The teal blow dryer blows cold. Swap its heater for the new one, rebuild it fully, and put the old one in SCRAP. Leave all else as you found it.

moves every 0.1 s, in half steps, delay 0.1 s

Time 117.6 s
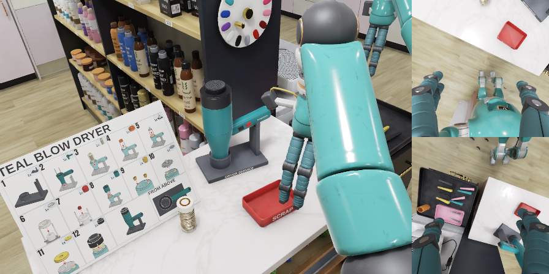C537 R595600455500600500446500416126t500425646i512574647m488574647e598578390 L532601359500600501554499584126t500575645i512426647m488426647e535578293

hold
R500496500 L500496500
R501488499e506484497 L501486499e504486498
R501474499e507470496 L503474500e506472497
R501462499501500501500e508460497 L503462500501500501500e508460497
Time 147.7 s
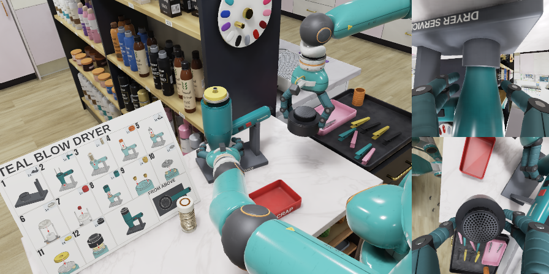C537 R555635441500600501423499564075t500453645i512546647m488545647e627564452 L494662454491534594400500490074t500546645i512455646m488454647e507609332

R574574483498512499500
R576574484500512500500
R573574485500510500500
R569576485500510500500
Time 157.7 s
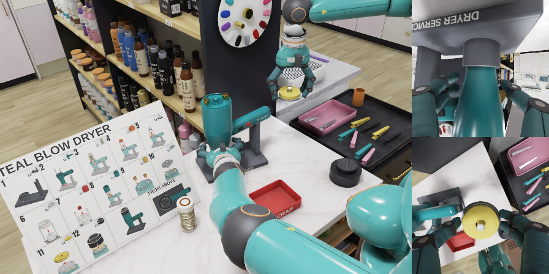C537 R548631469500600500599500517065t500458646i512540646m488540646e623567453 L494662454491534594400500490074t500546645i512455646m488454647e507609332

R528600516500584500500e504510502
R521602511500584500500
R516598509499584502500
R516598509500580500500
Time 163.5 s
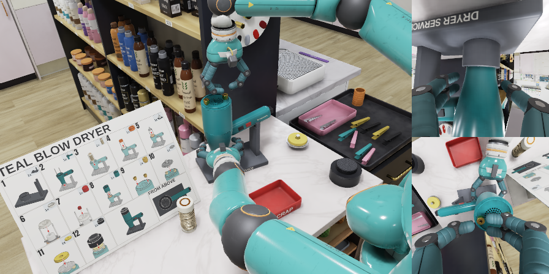C537 R503618455500600500404500473017t500482630i512516631m488516631e577567449 L494662454491534594400500490074t500546645i512455646m488454647e507609332

R500522500
R500508500
hold
hold
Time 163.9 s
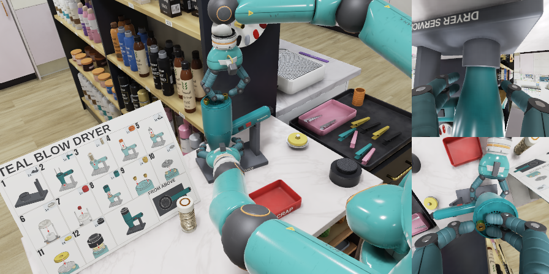C537 R503623455500600500404500473017t500482630i512516631m488516631e578568450 L494662454491534594400500490074t500546645i512455646m488454647e507609332

Rt500505500i500496500m500496500
Ri500495500m500495500
R500500500500498500500t500505500i500495500m500495500
Rt500500499i500499499m500499499
Rt500503497i500497498m500497498
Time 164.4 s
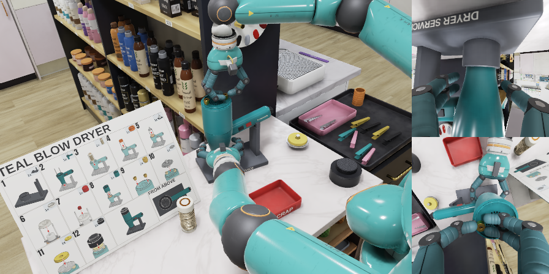C537 R503623455500600500404500473008t500487630i512512631m488513631e578569450 L494662454491534594400500490074t500546645i512455646m488454647e507609332

R500500500501496498500t500507495i500495497m500494496
R500500500501480498500t500508495i500494497m500493496
R502500501502464501500t500509495i500495498m500491496
R502500501502446501500
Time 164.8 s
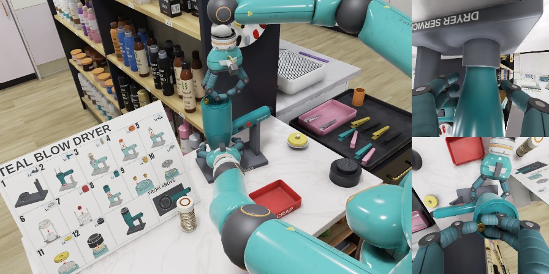C537 R503623455501600500406501467006t500487629i512508628m488513630e577569450 L494662454491534594400500490074t500546645i512455646m488454647e507609332

R503500503500434500500t500509495i500498499m500490495
R501500503500442500500i500498500m500489495
R501500503500454500500
R499500502501458498500
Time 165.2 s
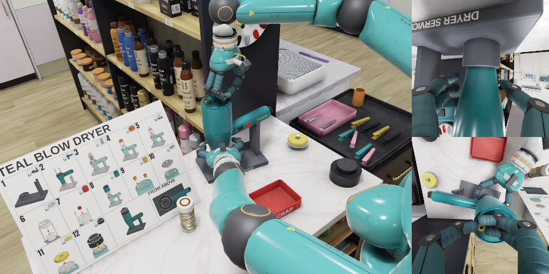C537 R503623455500600500428500431004t500488629i512505627m488514631e578569450 L494662454491534594400500490074t500546645i512455646m488454647e507609332

R499500502501460498500t500507496i500501501m500491496
R500500500500462500500t500505497i500502501m500492497
R502500501500456500500t500504497i500503501
R500500504502428501500t500503498i500503501m500493497
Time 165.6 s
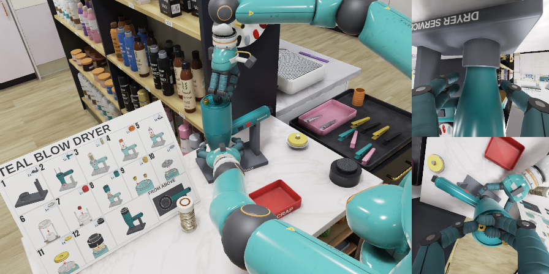C537 R503623456500600500451500413003t500488630i512505628m488514631e578570450 L494662454491534594400500490074t500546645i512455646m488454647e507609332

R500500506503398499500i500503501m500494497
R500500506503382499500
R498500506503380499500i500500501m500493497
R498500506502380501500t500505497i500499500
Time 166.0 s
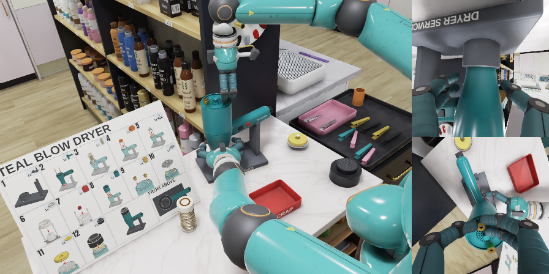C537 R503623457500600500518500402005t500488630i512508629m488513631e578571450 L494662454491534594400500490074t500546645i512455646m488454647e507609332

R496500505500380500500t500506496i500498499m500492496e496498498
R496500505503380499500
R495500502503380499500t500506497
R494500500503380499500
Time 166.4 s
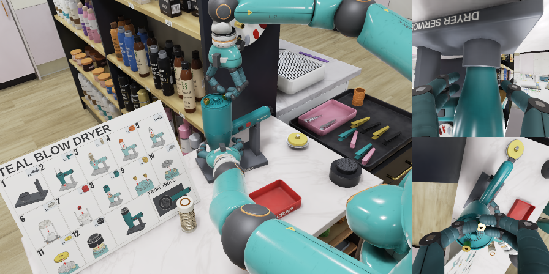C537 R503623458500600500582500442005t500488630i512507629m488513631e577571450 L494662454491534594400500490074t500546645i512455646m488454647e506609332

R494500500503380499500m500492497
R494500498500380500500t500505497i500500501
R494500498500380500500m500493497
R495502496502380501500t500504498i500501501
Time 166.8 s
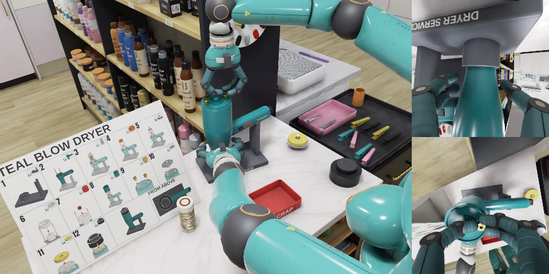C537 R501622458500600500593500538004t500488630i512506628m488513632e576572450 L494662454491534594400500490074t500546645i512455646m488454647e506609332

R498502495503378499500t500503498m500494497
R498502495503378499500i500502500
R498502495503380499500t500502499i500502501m500495498
R500500494500380500500
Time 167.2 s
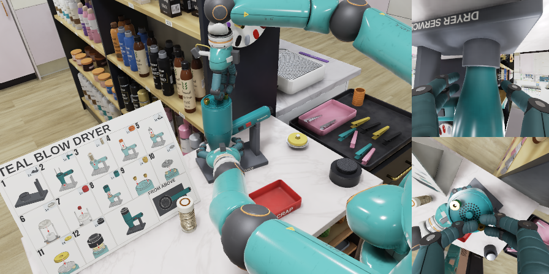C537 R501622457500600500528500596005t500488630i512507629m488513632e575574449 L494662454491534594400500490074t500546645i512455646m488454647e506609332

R502500494500380500500t500504498i500499500m500493497
R503500497503380499500t500505497m500493496
R503500497503380499500e504496502
R505500498501380498500
